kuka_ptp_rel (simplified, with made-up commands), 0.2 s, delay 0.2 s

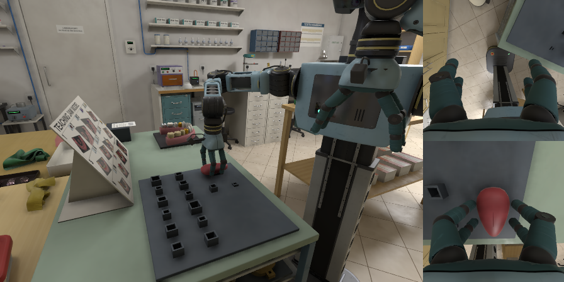R joints 78 78 -89 124 -98 83 -21, 382 -300 39, -1 0 -100, -38 -93 0, 58, tips 19 -36 131, 19 37 131, -19 37 131, -19 -37 131. L joints 98 33 -66 106 -75 115 -13, 398 106 280, 0 0 -100, 0 -100 0, 112, tips 19 66 131, 19 -66 131, -19 -66 131, -19 66 131. Torso joints 711. Base. Camera 868 197 418, -64 -67 -37, -72 69 0

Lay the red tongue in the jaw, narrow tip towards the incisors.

R: GRIP(46.2)
R: SET_thumb({thumb_x 0.0, thumb_y -0.5, thumb_z 0.0})
R: SET_index({index_x 0.0, index_y 0.3, index_z -0.5})
R: SET_middle({middle_x 0.0, middle_y -2.5, middle_z 0.0})
R: SET_ring({ring_x 0.0, ring_y 2.5, ring_z 0.0})
